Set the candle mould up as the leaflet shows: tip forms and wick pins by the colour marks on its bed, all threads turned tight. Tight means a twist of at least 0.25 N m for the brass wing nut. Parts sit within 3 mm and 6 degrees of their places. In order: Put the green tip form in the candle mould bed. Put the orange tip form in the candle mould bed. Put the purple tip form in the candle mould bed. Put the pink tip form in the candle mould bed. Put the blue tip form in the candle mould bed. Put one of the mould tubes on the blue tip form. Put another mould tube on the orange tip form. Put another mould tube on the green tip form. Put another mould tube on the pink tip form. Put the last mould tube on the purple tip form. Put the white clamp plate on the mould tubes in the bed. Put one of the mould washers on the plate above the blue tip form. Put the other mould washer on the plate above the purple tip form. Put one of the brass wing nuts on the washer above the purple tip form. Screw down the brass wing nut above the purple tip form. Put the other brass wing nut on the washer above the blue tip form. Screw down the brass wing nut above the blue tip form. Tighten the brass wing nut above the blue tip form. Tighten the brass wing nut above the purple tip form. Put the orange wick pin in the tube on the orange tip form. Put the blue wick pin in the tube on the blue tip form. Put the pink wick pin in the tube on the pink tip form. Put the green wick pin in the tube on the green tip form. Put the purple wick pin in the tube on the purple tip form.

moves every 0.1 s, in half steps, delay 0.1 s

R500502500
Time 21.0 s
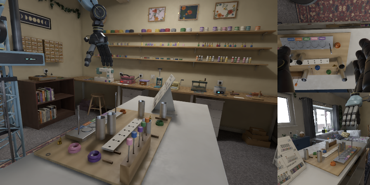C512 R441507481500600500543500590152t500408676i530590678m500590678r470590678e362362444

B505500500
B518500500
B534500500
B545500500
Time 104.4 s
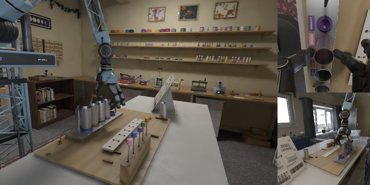C512 R458559455500600500593500464041t500467675i530594676m500532678r470595676e415383450

Rt500493500i500510495m500507500r500510495
Rt500493500i500517491r500519489
Rt500495500i500517491r500520488
R500500500t500498500i500516489m500501500r500518488
R500484500t500498500i500514489m500501500r500511492
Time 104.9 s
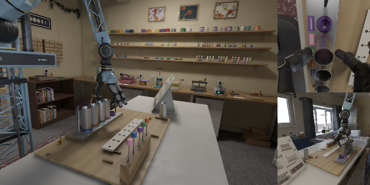C512 R458559455500600500593500464054t500460675i530609669m500538678r470611667e415383450

R502462501i500511491r500508494
R510440503
R523430507i500503497
R548438514i500502499r500501499
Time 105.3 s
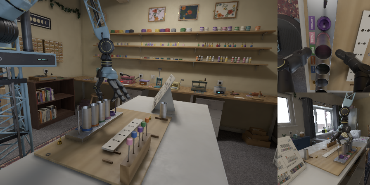C512 R459552456500600500593500464056t500459675i530623658m500538678r470624658e410378449

R570456523
R590484529
R597504531500498500500
R599516531
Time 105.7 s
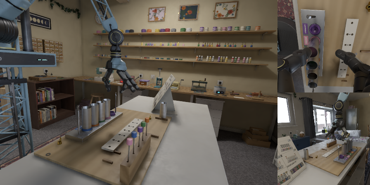C512 R473542460500600500593500464056t500459675i530625657m500539678r470624657e409377451

R599518531
R597520531
R598520529
R598520529
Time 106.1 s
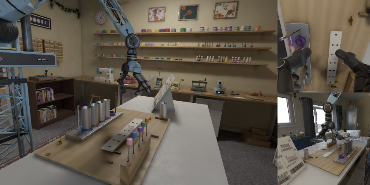C512 R495545467499600500594501465056t500459675i530624658m500539678r470624657e420388454

R600520529
R599520531
R597520531
R597520531
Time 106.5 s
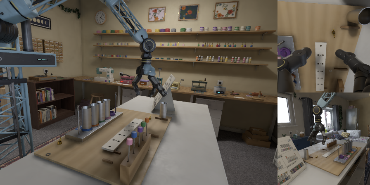C512 R516549473499600500594501465056t500459675i530624658m500539678r470624657e430403458

R598520529
R596520528
R590520529
R563526521
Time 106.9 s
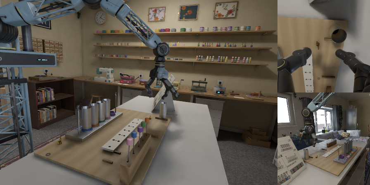C512 R537553479499600500593501465056t500459675i530624658m500539678r470624657e440423462

R536532511
R516524503
R504510501
hold
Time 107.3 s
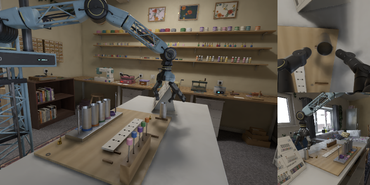C512 R546558482499600500593501465056t500459675i530624658m500539678r470624657e444438464

hold
R501520496
R501538496t500501500m500498500
R501546496t500504500m500495500
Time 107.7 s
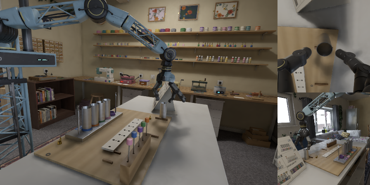C512 R546559482500600500593500465056t500459675i530624658m500539678r470625657e445438464

R501542498t500508500m500492500
R498526499t500511500m500490500
Rt500511500m500490500
Rt500504500m500495500
